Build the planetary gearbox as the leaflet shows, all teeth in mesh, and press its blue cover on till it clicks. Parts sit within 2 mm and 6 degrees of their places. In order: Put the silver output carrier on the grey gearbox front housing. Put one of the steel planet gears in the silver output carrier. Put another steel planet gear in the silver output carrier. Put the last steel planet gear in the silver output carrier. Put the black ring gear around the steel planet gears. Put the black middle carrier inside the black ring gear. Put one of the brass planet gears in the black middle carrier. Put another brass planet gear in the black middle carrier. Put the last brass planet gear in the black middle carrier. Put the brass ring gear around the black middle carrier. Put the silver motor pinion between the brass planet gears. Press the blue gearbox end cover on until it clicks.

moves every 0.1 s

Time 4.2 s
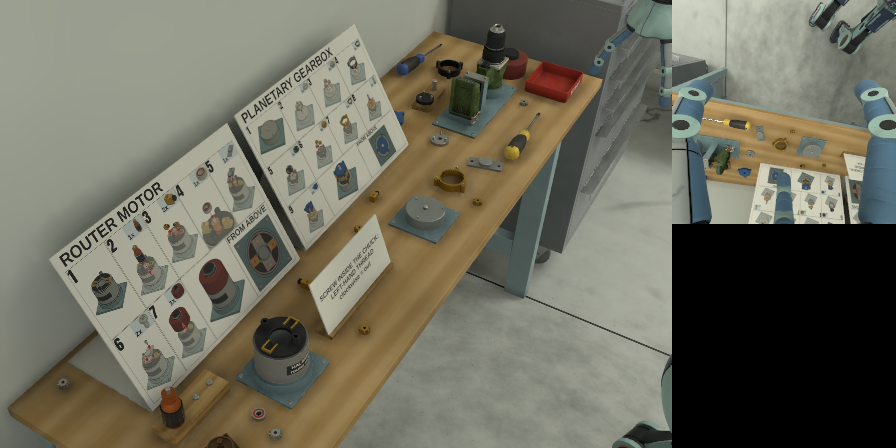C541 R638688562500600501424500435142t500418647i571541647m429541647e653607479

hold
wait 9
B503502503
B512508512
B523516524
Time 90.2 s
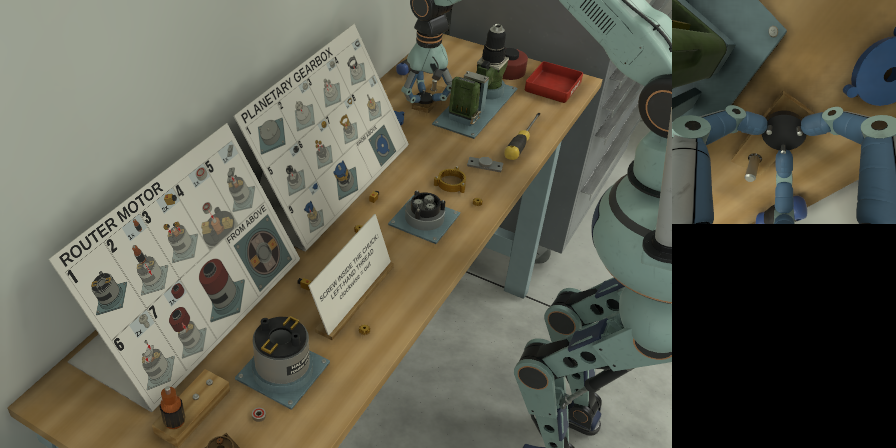C541 R556766671500600500407500536037t500474633i523513632m477514632e602652618

R500490500t500505498i494497497m506496497
R500493500t500506497i493496496m507496496
R500497500
Rt500507496i492495495m509495495
hold
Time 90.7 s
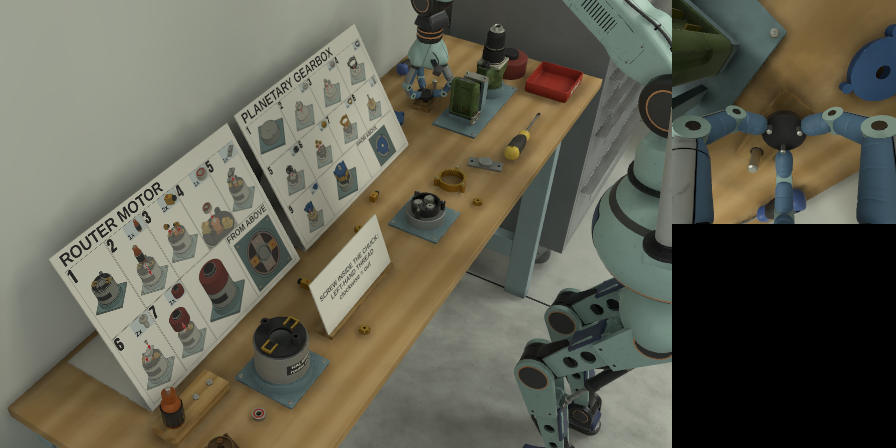C541 R556764671500600500407500536037t500474633i523513632m477514632e602651618

R500498500
R500491500
R500481500
R500468499
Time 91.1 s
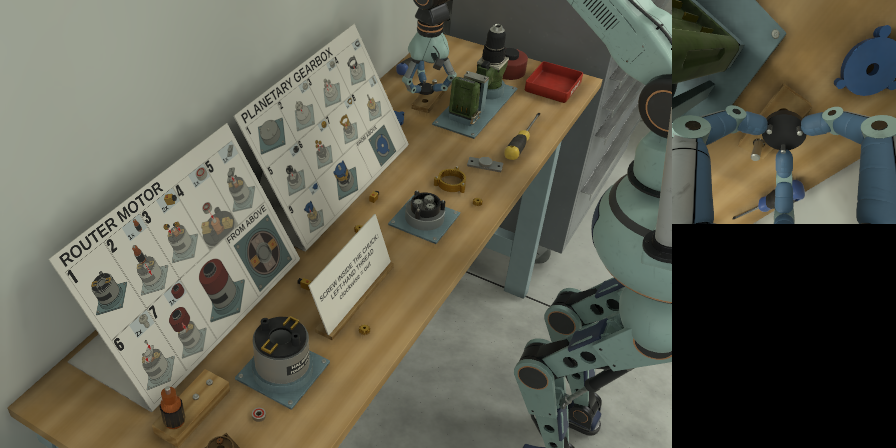C541 R556758670500600500407500536037t500474633i523513632m477514632e603648617

R499457496500501500500t500508496i491496495m510495495
R498454485500502500500
R497458472500503500500
R496471459500506500500
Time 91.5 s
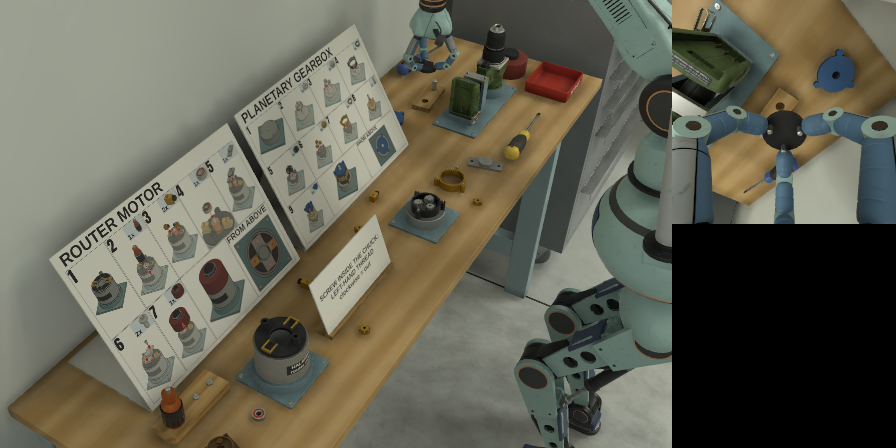C541 R555740662499600500408499540037t500474633i523514632m477514633e607637609

R496484449500508499500
R496494446500509499500
R495498446500510500500
R495500445499510500500
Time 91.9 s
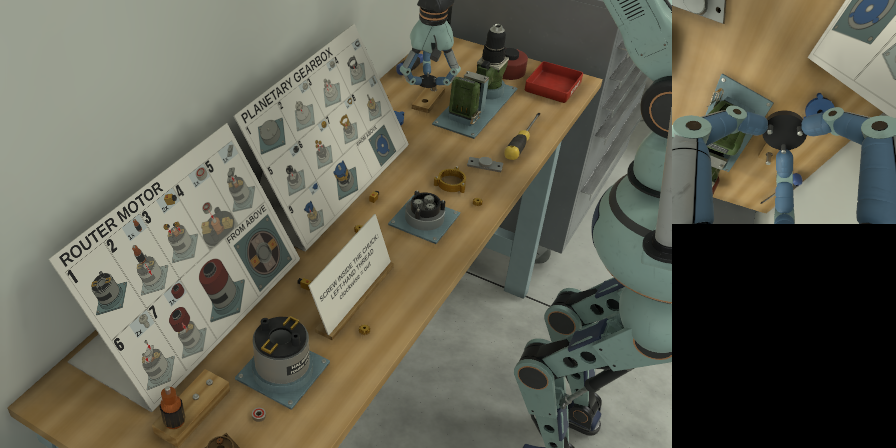C541 R553737638500600501415500552037t500474633i523514632m477514633e610627596

R495500444499509500500
R495500446499509500500
R495499445500510500500
R495499444500510500500m511496494
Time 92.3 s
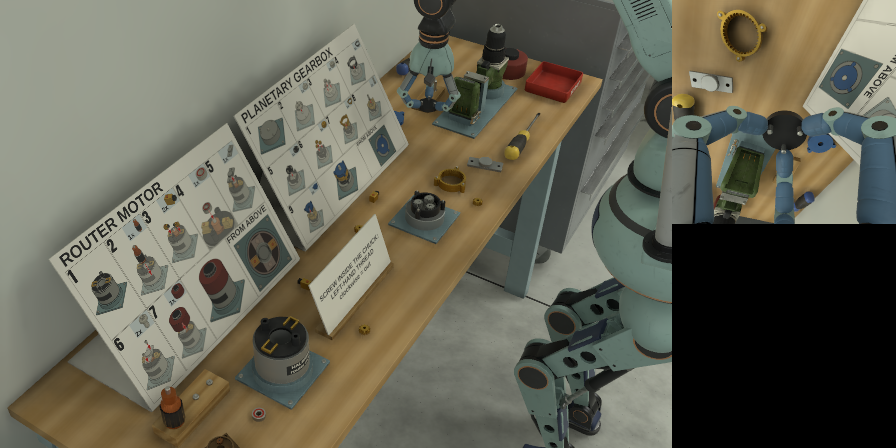C541 R551737614500600501423499564037t500474633i523514632m477514633e611621585

R495500445499509500500
R495500445499509500500
R495499444499510500500
R495499445499510500500
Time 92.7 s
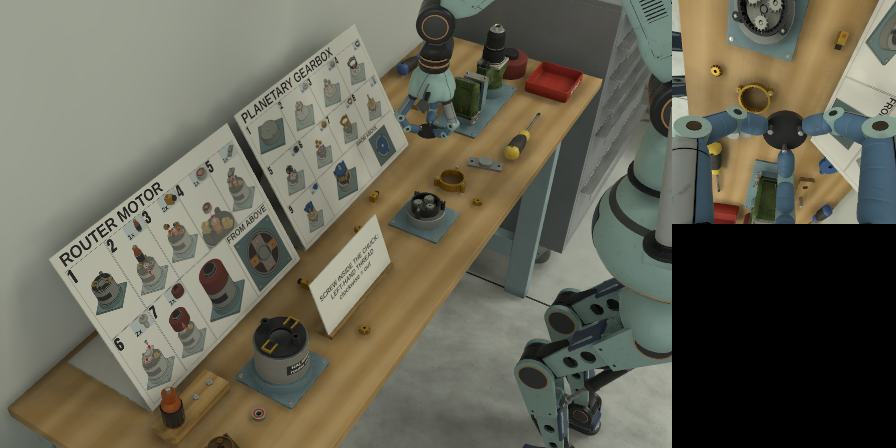C541 R549737589500600501433500575037t500475633i523514632m478515633e612618576

R496501446499510500500i490496495
R495506448500509500500
R496513450500509500500
R497524462499509500500
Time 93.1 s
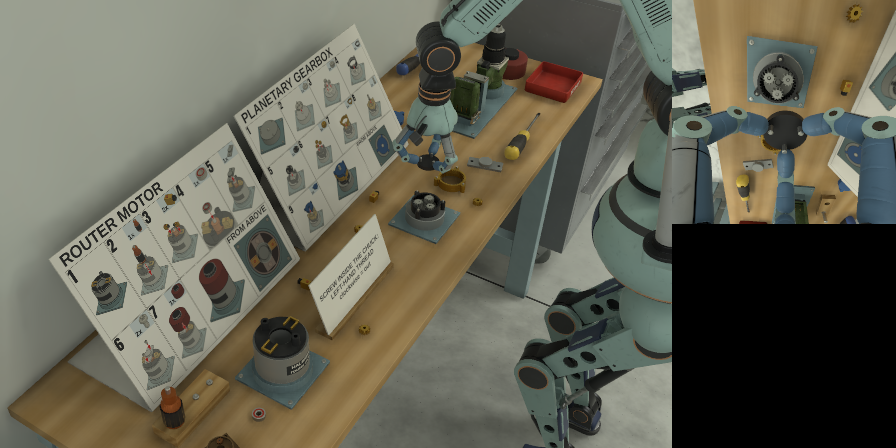C541 R547741567500600501444499583037t500475633i523515632m477515633e610618569

R498532477499508500500
R499530489499506500500
R500521497499504500500
R501512499
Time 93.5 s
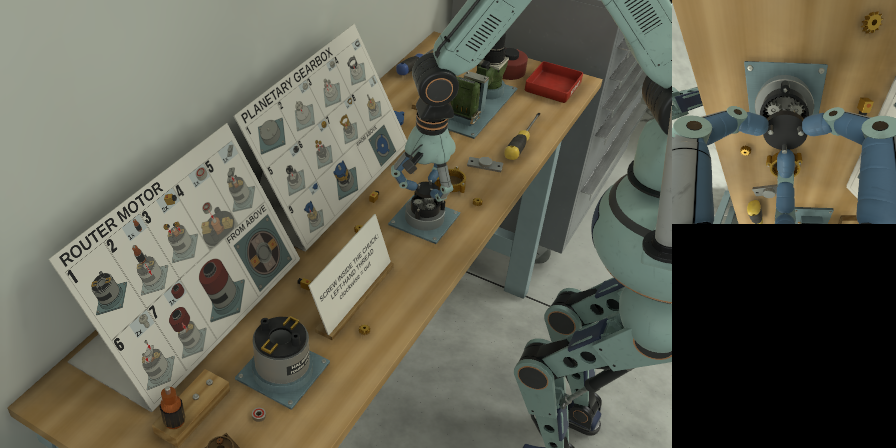C541 R546753563501600500451500587037t500475633i523515632m477515633e602624567

hold
hold
hold
R500504501501498500500
R500509501502496499500i489497495
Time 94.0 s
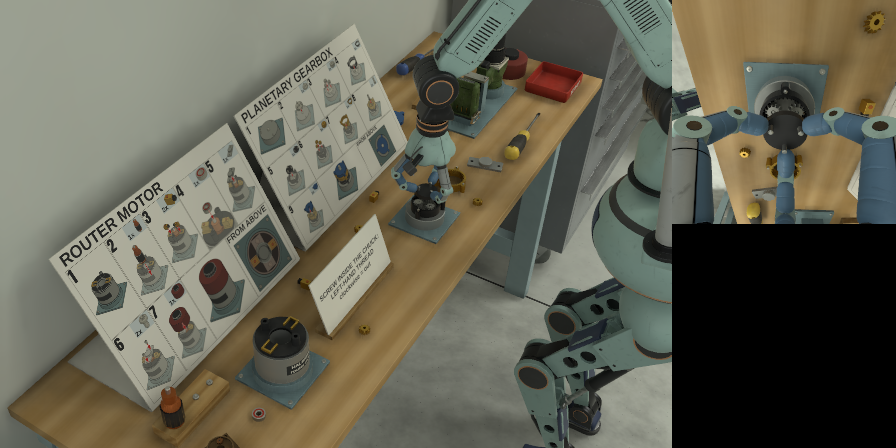C541 R547754563501600500450500587037t500475633i523515632m477515633e601624567

R500511500502497499500
R499509500
R500506499500501500500
R500504499500503500500
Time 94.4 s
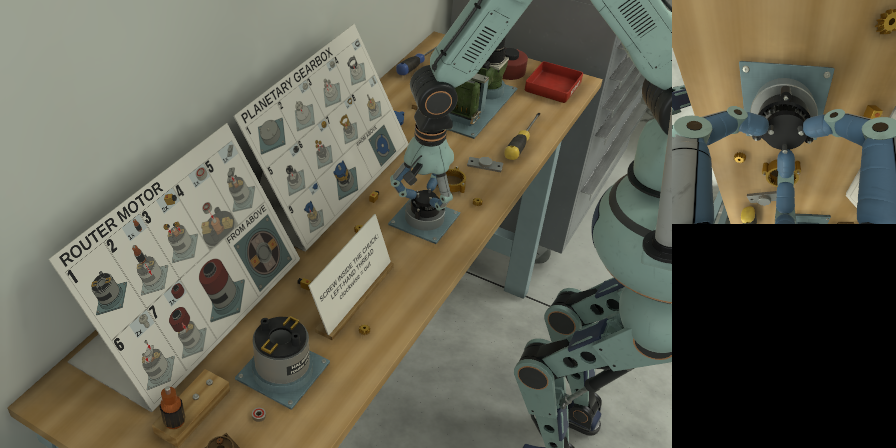C541 R546758563502600502449499586037t500475633i522517632m477516633e598627566

R500502500
hold
hold
hold
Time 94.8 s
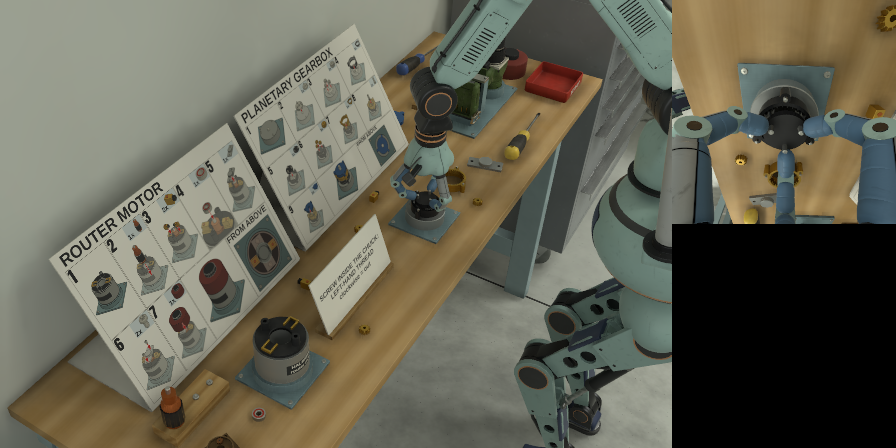C541 R546758563502600502450499587037t500475633i522517632m477516633e597627566

R500500499
Ri491494495
hold
R501500500
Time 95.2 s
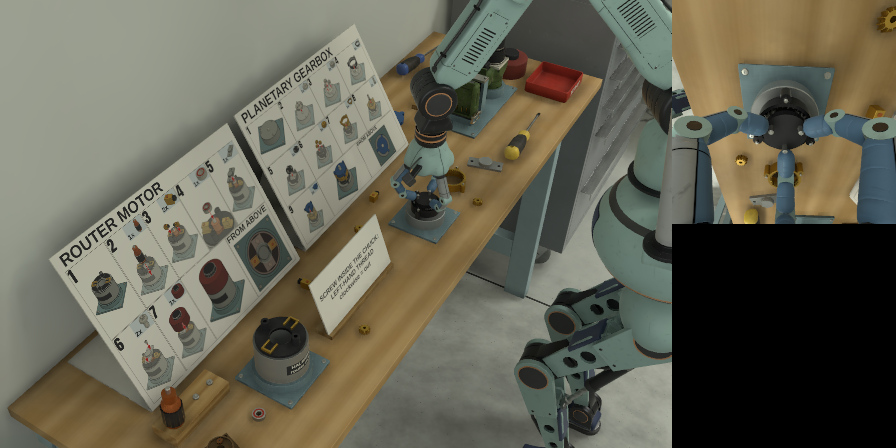C541 R546758563502600502450499587037t500475633i522516632m478516633e597627566

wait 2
Rt500506497
Rt500503498i496497498m505498497
Rt500499500i500500501m499500500
Rt500497500i502501500m498501500
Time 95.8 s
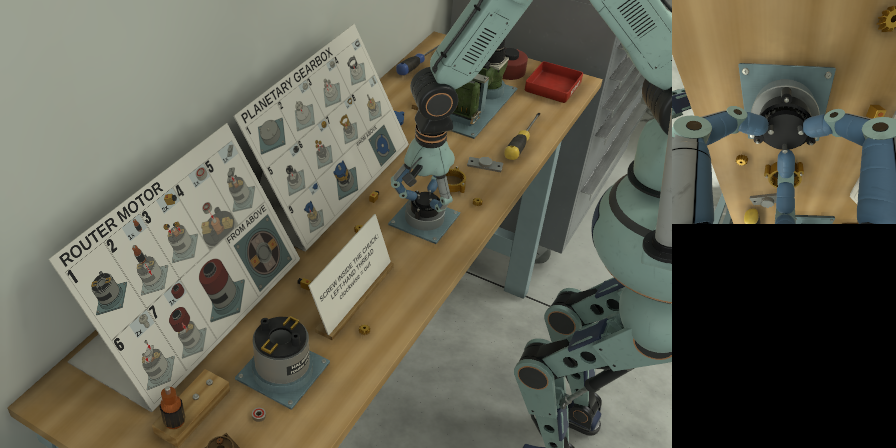C541 R547758563502600502450499587037t500475633i522516633m478516632e597627566

Rt500495500i504503500m496502500
R500498500t500493501i505502501m495502501
R500495500i504500501
R500489500500501500500i503499501m497500501
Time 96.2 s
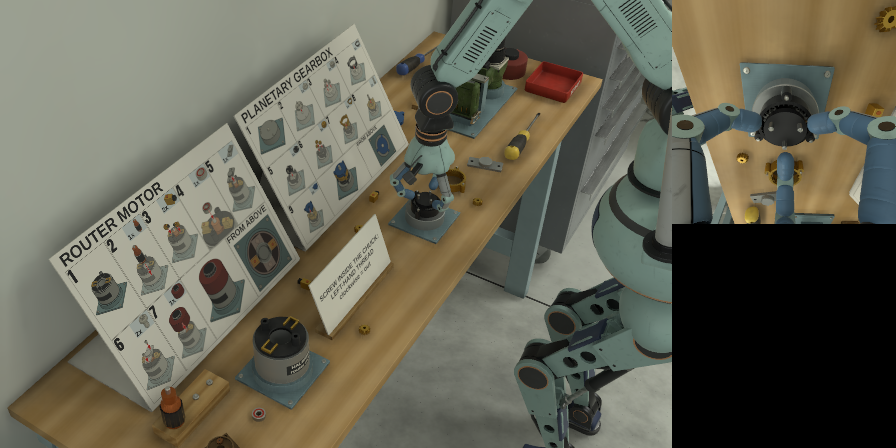C541 R547757563502600502450499587048t500468634i527518633m473517633e598626566

R503484501500503500500
R517487508500506500500
R534492517499508500500i501499500
R545497522499508501500
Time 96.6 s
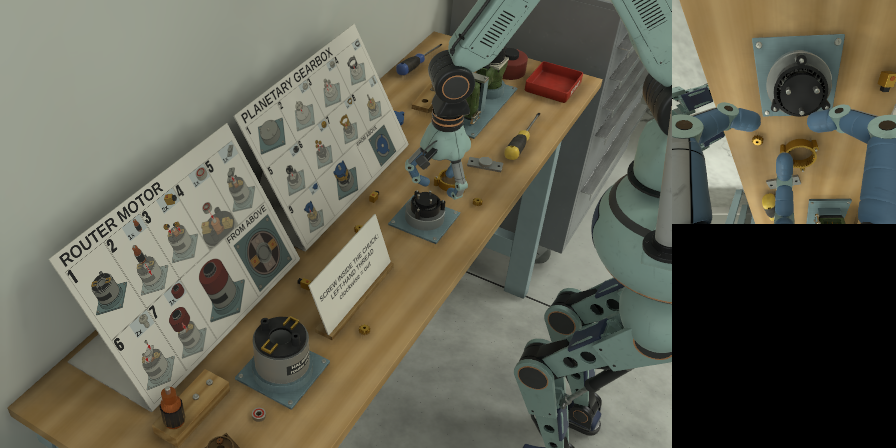C541 R557752567501600501459499591050t500467634i528517634m472517634e606621568

R548503523499508501500
R544511520500509500500
R536518517500509500500
R522521510500506500500m500499500
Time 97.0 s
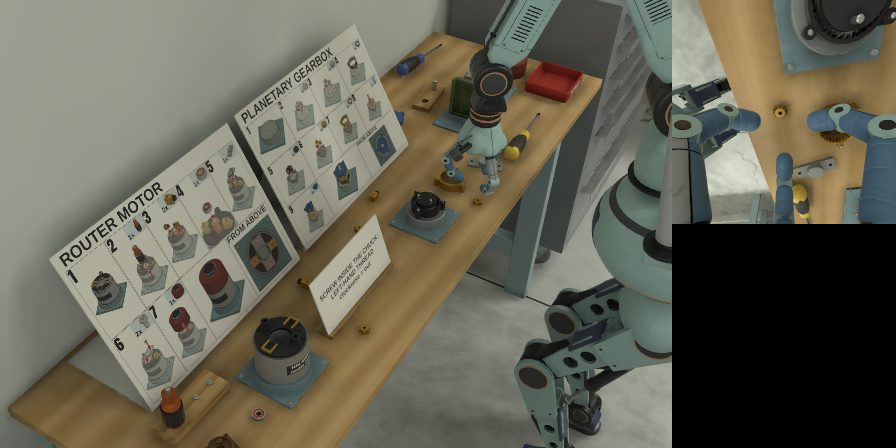C541 R574758576500600500471500596050t500467634i528516634m472517634e613617572

R508519504500504500500
R501512501
hold
hold
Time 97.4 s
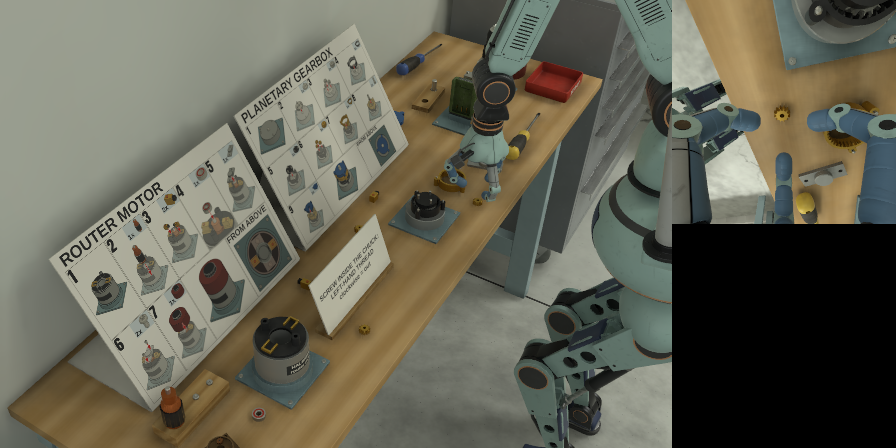C541 R575762576500600500473500596049t500467634i528516634m472516634e609620574

hold
R500504500t500511499i490495499m510495499
R500508499t500502500i497499499m503499499
R501510499500499500500t500503499i497499499m502499499
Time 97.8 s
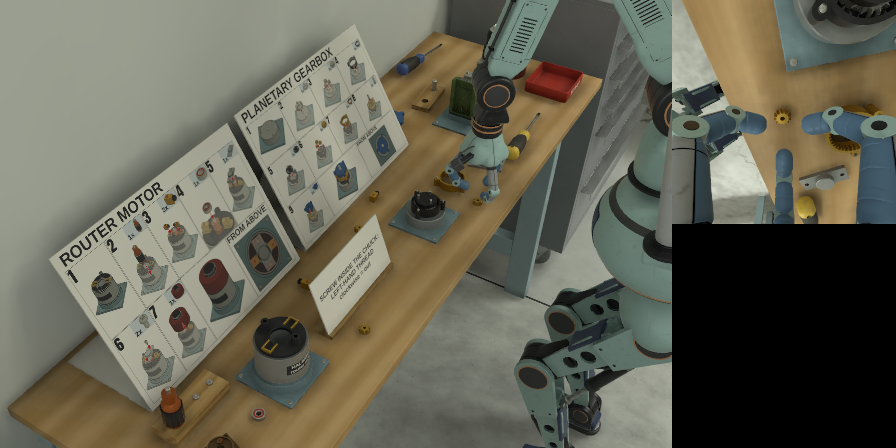C541 R575764576500600500473500596039t500472633i523514633m477514633e607621574

R501511500t500503499i497498499m502498499
R500511500t500507498i495497498m505497498
R500511499499499500500t500506500i496497500m504498500
R500511499t500501500i499499500m501499500
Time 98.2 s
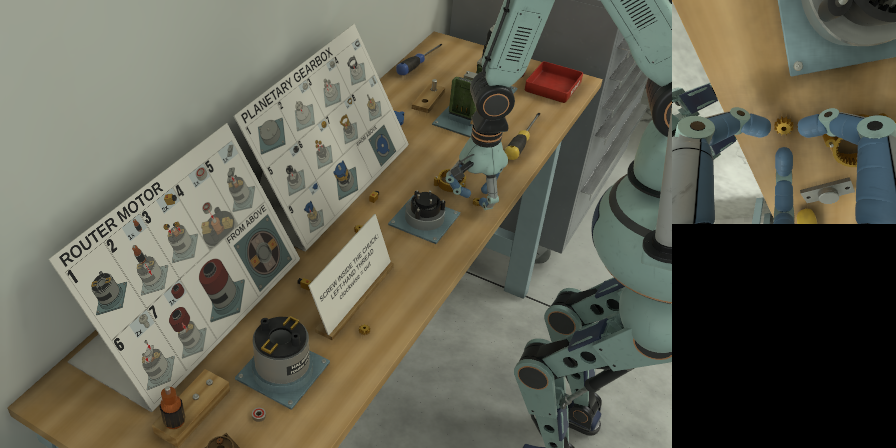C541 R575769576500600500471500596030t500478632i520512632m480512632e603624575

R500509500t500500499i497498499m502499499
R500505500t500501500i499499500m502499500
R500502500t500501499i497498499m503498499
Rt500501501i500500501m501499501
Rt500501499i497499499m502499499
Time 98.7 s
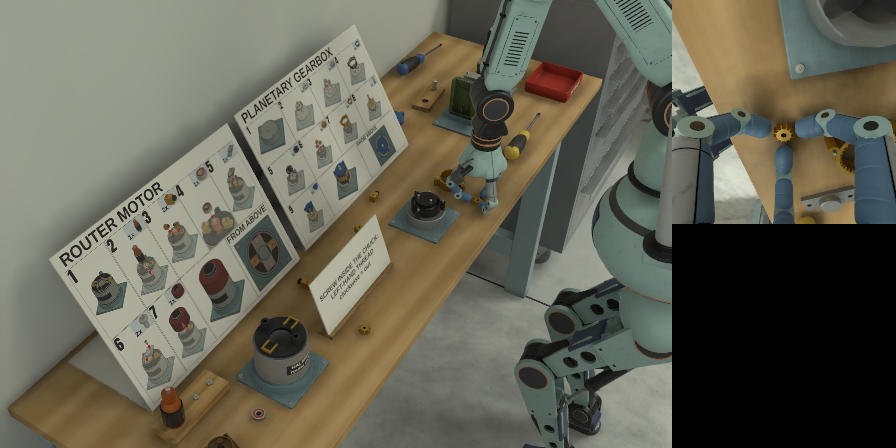C541 R575771576500600500471500596026t500478632i518510632m482510632e601626576

Rt500504501i497498501m503498501
hold
Rt500504501i497498501m503498501
Rt500504500i496498500m504498500
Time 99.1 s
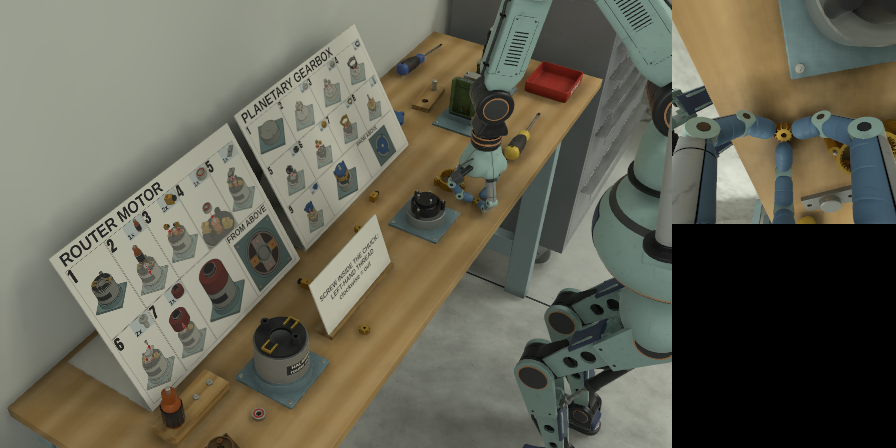C541 R575771576500600500471500596018t500483633i515508633m485508632e601626576

Rt500504500i496498500m504498500
Rt500504500i496498500m504498500
Rt500500499i499499499m501500499
Rt500502498i496498497m504498497
R500500500t500503497i494496495m506496495
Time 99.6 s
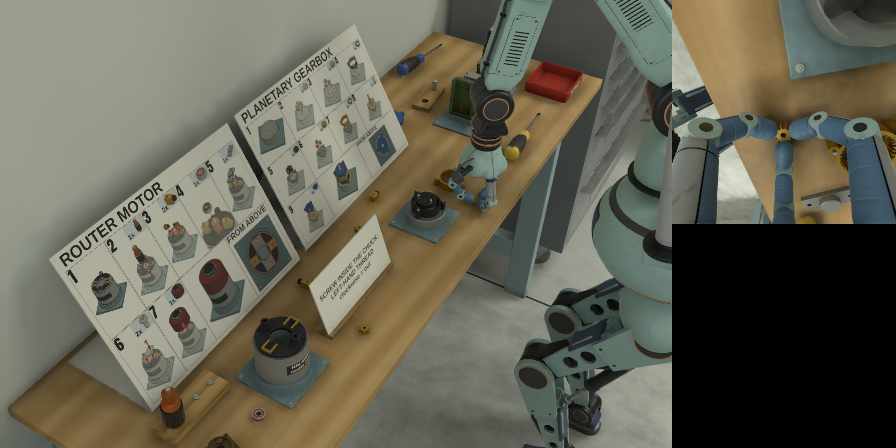C541 R575771576500600500471500596014t500484632i513507633m487508633e601626576

R500493500t500504497i493496495
R500485500500498500500t500505497m507496495
R498475499500497500500
R493466498500496500500
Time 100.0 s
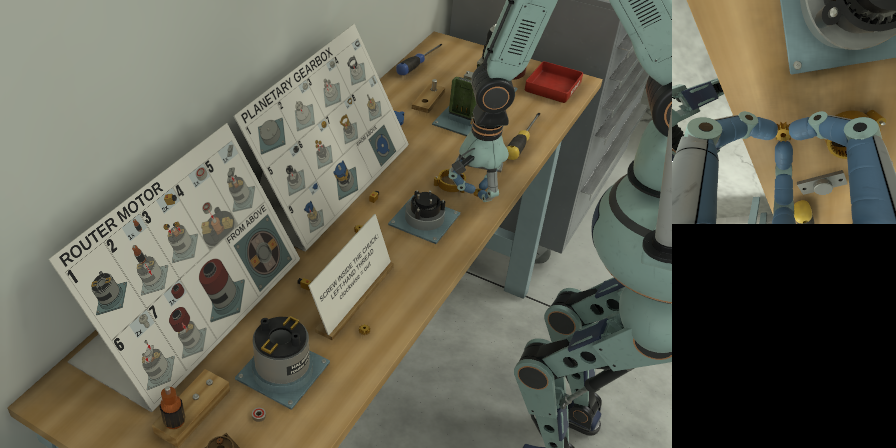C541 R575763575500600500468500595014t500484632i513507633m487507632e606622574

R484463495500495500500
R474466491500494500500
R464476487500494500500
R458486486500495500500
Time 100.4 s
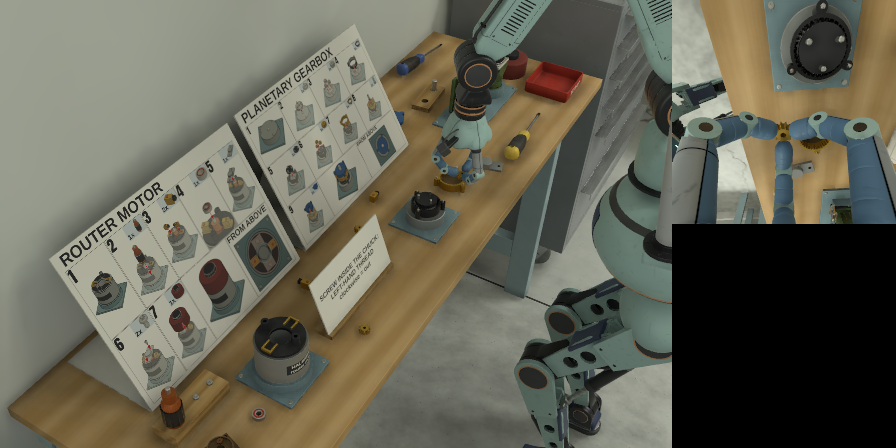C541 R562750571499600500460500592014t500484632i513507633m487507632e613617571

R459493486500495499500
R464497487500495500500
R476504491
R488509496500498500500
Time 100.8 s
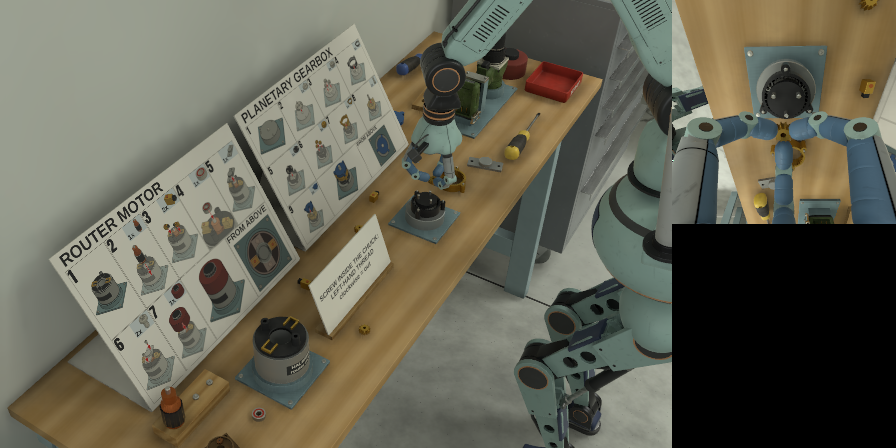C541 R549750566500600500455500589014t500484632i513507633m487507632e606621568

R496507499
hold
R501500500500500501500
hold
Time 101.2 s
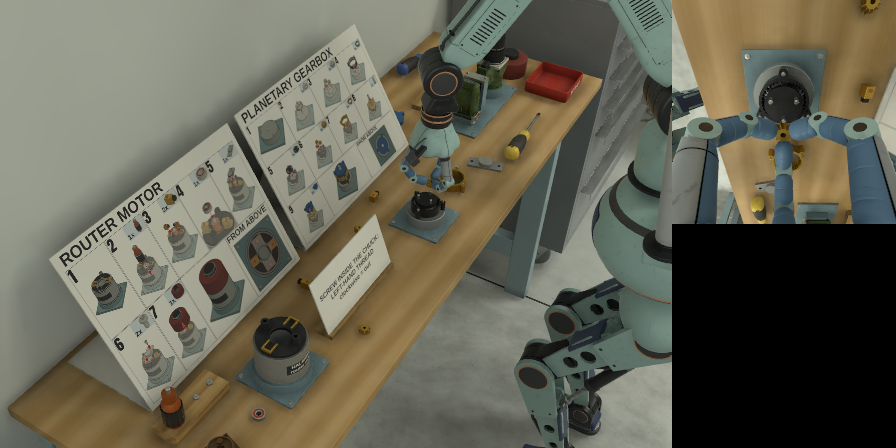C541 R549751566500600500454500589014t500484632i513507633m487507632e604622568

hold
R500506500499500500500
R499511501498500499500
R499511501
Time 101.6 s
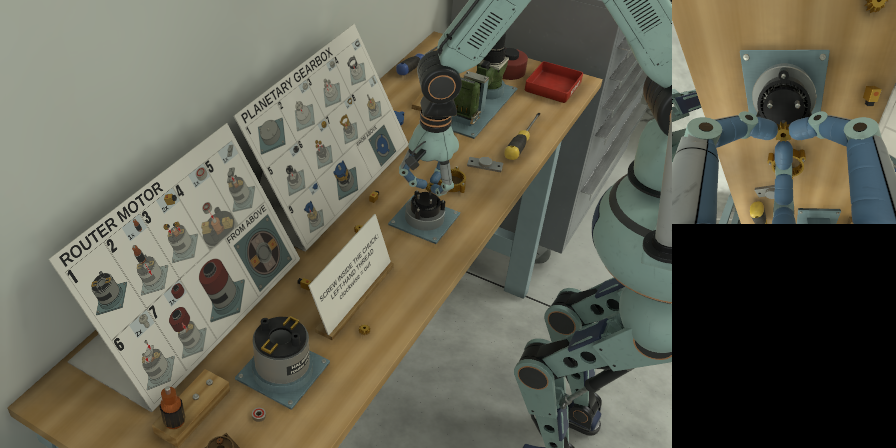C541 R548754566501600498454502589014t500484632i513507633m487507632e602624569

R499507500499500500500
R500506500
R501506500
R500504500
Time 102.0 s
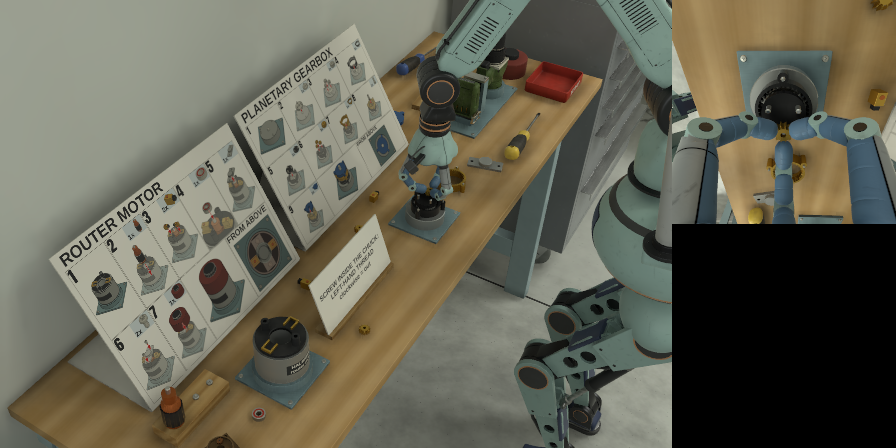C541 R548757566501600498454502589014t500484632i513507633m487507632e600625569

hold
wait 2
Rt500502499i496498498m504498498
Rt500499500i499500500m501500500
R500499500t500498500i502501500m498501500
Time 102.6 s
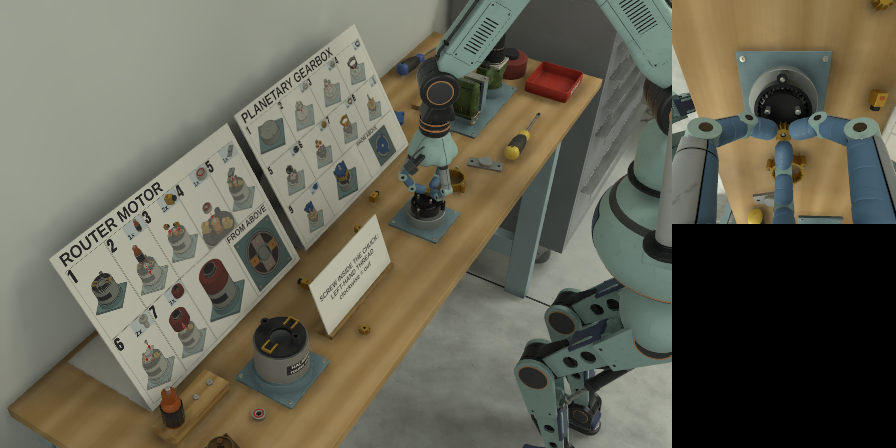C541 R548757566501600498454502589014t500484633i513507633m487507633e600625569

R500498500t500495500i504502500m496502500
R500497500t500495500i506504500m495503500
R500495499
R500490498500499500500i503502500
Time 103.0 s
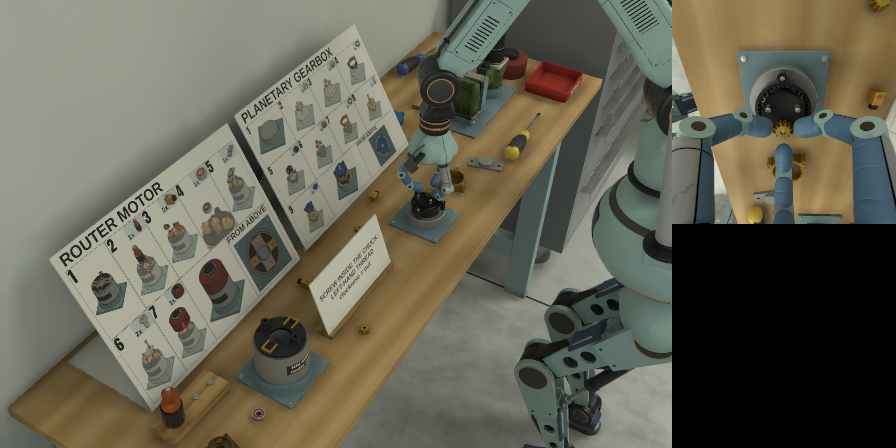C541 R548755566500600498454502589025t500479633i517510633m483510633e601624569

R500486493500498500500
R500489478500497500500
R499496461501496500500
R499500451501495500500
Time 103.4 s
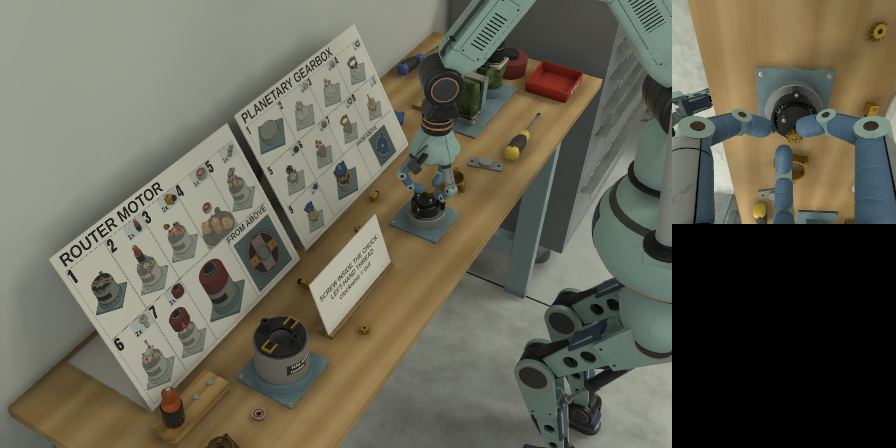C541 R548751557500600499450501587026t500479632i519511633m482510633e603622565

R498501447500495500500
R496502447499495500500
R494502448499494500500
R490502448500494500500
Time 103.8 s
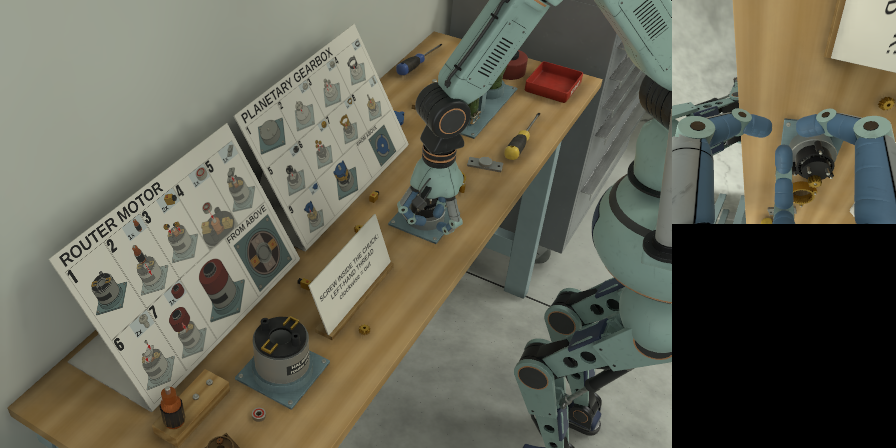C541 R547752537501600499445501583027t500479633i519511633m482510633e600625554

R484502448500494500500
R478502450500495500500
R473502454499495500500
R468502457499494501500
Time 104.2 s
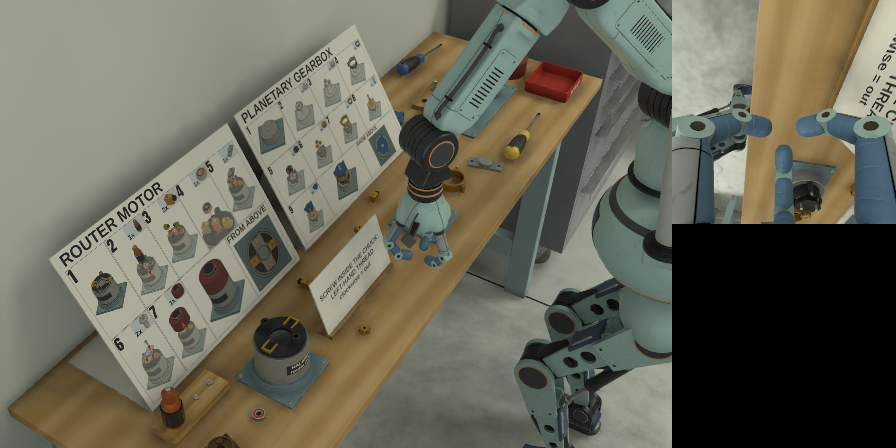C541 R537752512501600500437501577027t500479633i519511633m482510633e593632543

R466502460500494501500
R463502461500495501500
R462504463500495501500
R467511468500495501500
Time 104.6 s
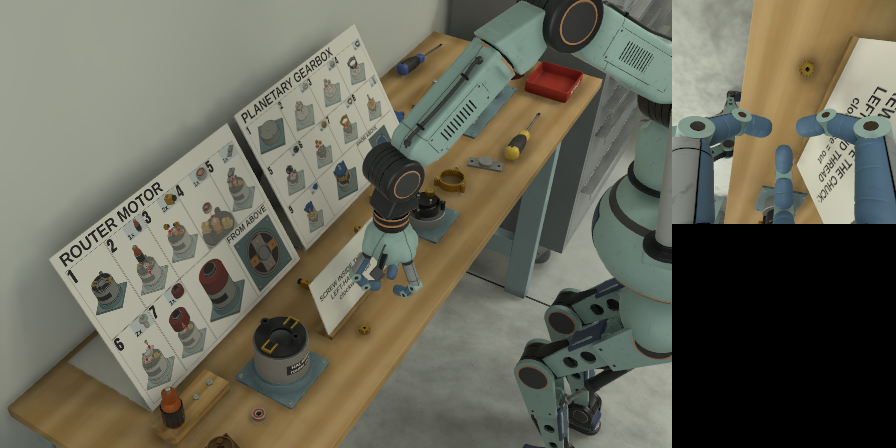C541 R524753497501600500431500573027t500479633i519511633m482510633e585646532

R474518474499495501500
R484521484499496501500
R493518494
R498510499500499501500
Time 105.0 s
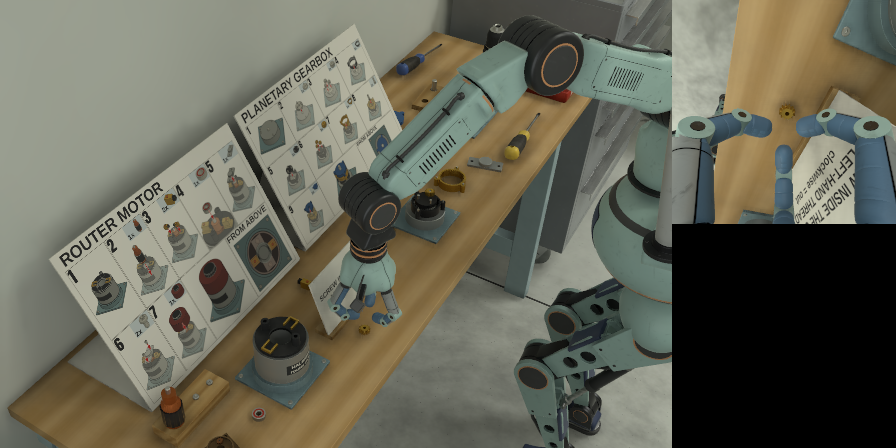C541 R514761487500600500427500568027t500479633i519511633m482510633e580658526

R500503501
hold
hold
R499504500
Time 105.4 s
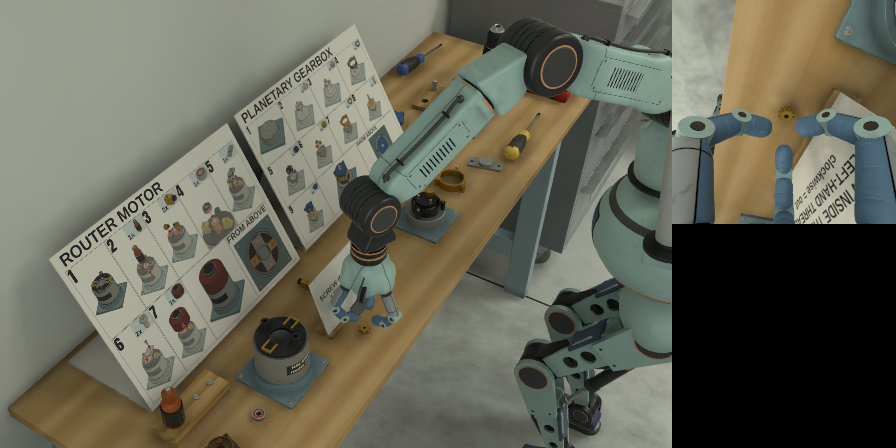C541 R514762487500600500426500568027t500479633i519511633m482510633e580659526

R499509500500501500500
R498515500
R498517500499501500500
R498514500499501500500
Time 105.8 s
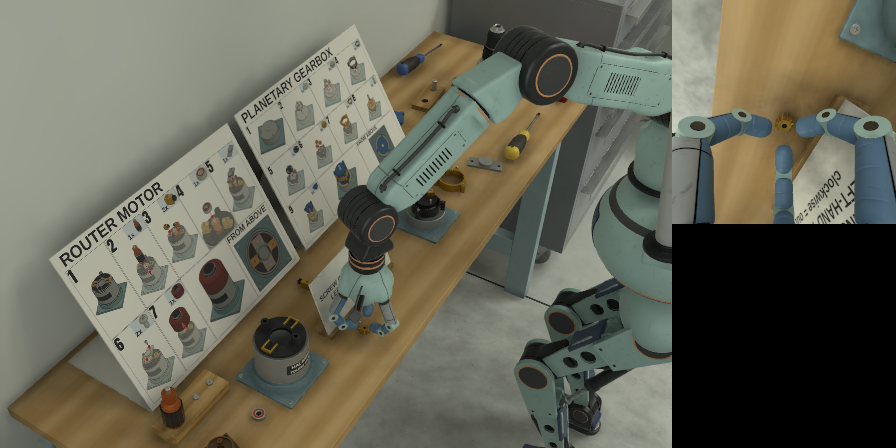C541 R513768487500600500427500568027t500479633i519511633m482510633e578662526

R500511501
R500506500
hold
hold
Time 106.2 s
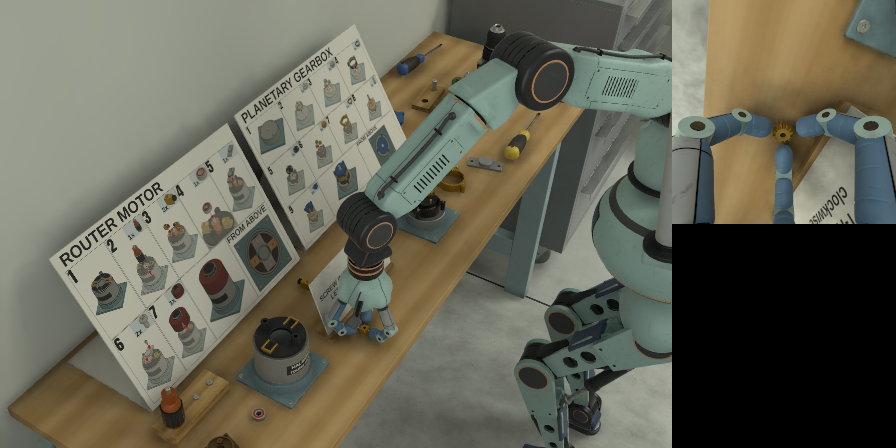C541 R513771487500600499427500569027t500479633i519511633m482510633e577664525

hold
Rt500506500i495497500m504498500
hold
Rm504498500
Rt500504500i495497500m504497500
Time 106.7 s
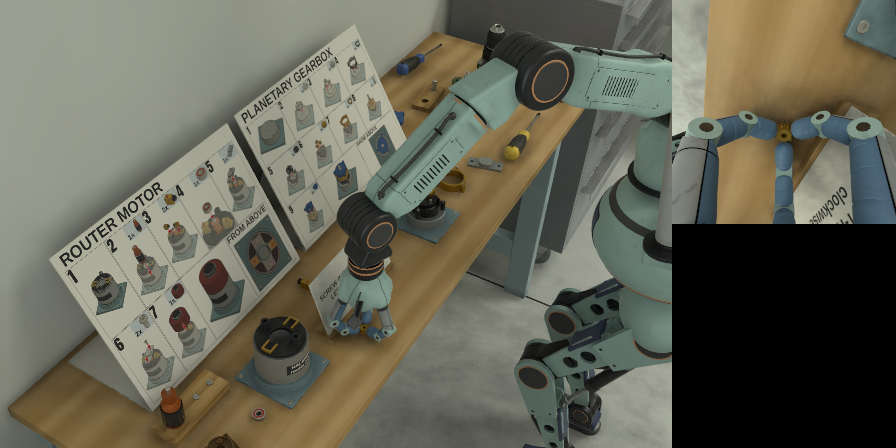C541 R513771487500600499427500569017t500484633i515508633m485509633e577664525

Rt500504500i495497500m504497500
Rt500499500i499500500m501500500
Rt500501498i497498497m503499497
Rt500502497i495497496m505497496
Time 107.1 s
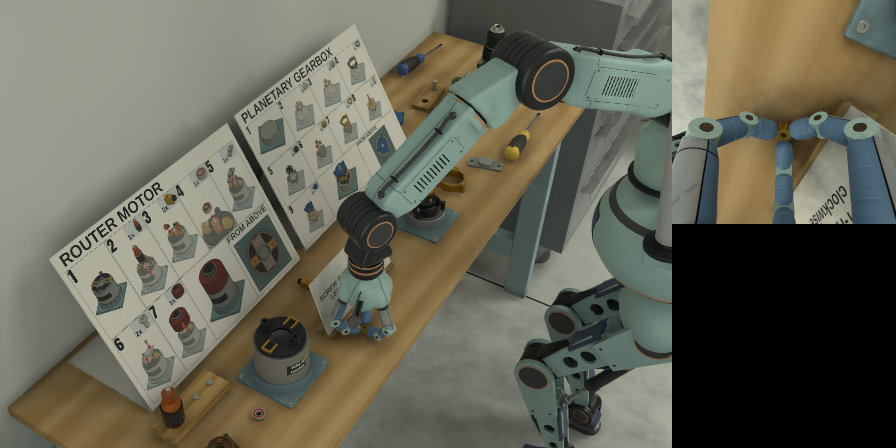C541 R513771487500600499427500569014t500484632i513507633m487508633e577664526

R500496500m504498497
R500488500500501500500t500503498m505497497
R500477500500502500500i495497496
R500464500500502500500t500504498i494497496m506497496
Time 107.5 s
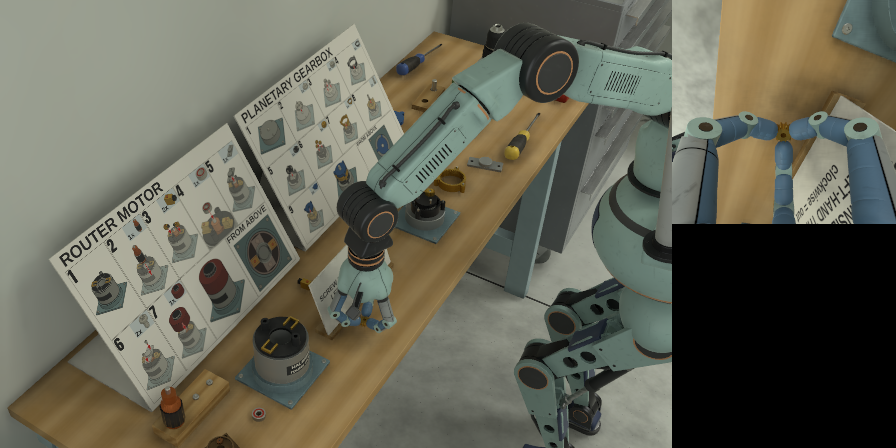C541 R513763488500600499429500570014t500484632i513507633m487507632e578661526

R500455501500503500500t500505497i493496495m507496495
R501451504501504499500
R505453512501504499500
R509459524500503500500
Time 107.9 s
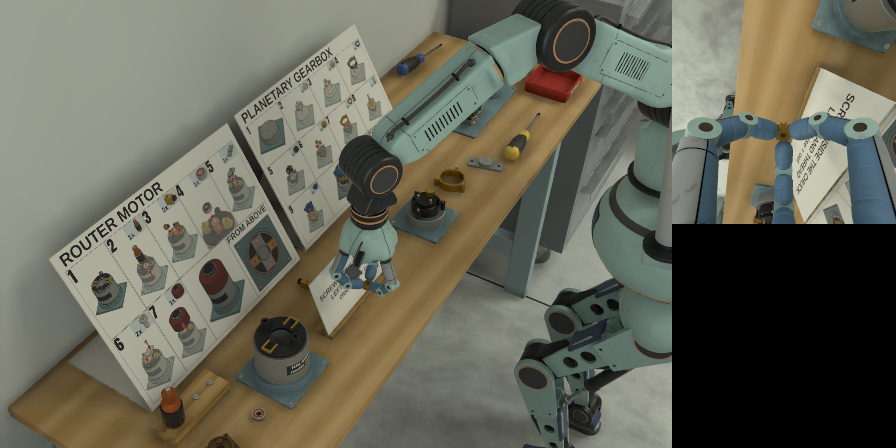C541 R514743491500600500433500574014t500484632i513507633m487507632e583650530

R513470536500503500500
R517483544500504499500
R518494547500504499500
R519498549500504500500
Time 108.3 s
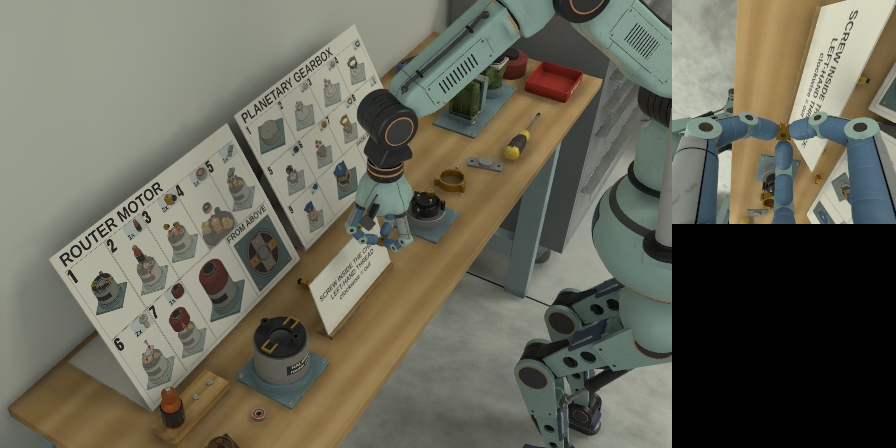C541 R522737510500600499437501577014t500484632i513507633m487507632e591635541

R519499549501504500500
R519499549501503499500
R518500549500503499500
R519500549500504499500
